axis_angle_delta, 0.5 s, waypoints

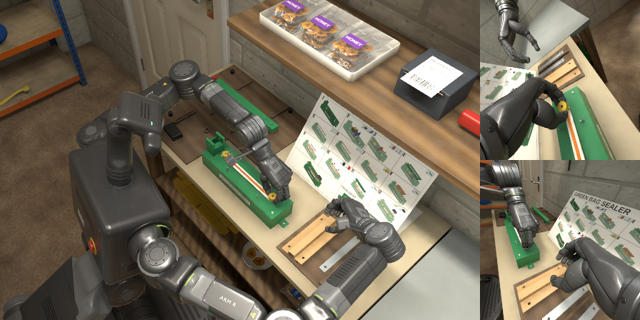R 522 -303 950, -28 44 -85, 64 75 17, 35, tips 15 22 124, 21 72 125, 4 72 125, -12 73 122, -28 74 109. L 461 -123 889, 1 1 -100, -28 96 1, 16, tips 15 -32 124, 24 -64 126, 7 -62 124, -9 -40 58, -21 -40 53. Base. Camera -14 -746 2000, 32 55 -77, 86 -51 0

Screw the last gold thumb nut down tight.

right position: 0.0 0.0 0.0; gripper: 3.5; thumb: 0.0 0.0 0.0; index: 0.0 0.0 0.0; middle: 0.0 0.0 0.0; ring: 0.0 -0.1 0.0
left position: 0.0 0.0 -0.1; rotation: 0.00 0.01 -1.00 57.9; gripper: 0.2; thumb: 0.1 -1.1 -0.3; index: -0.1 0.9 -0.2; middle: 0.0 0.5 -0.2; ring: -0.1 -0.2 -0.3; little: 0.0 -0.1 -0.3
base: 0.0 0.0 0.0
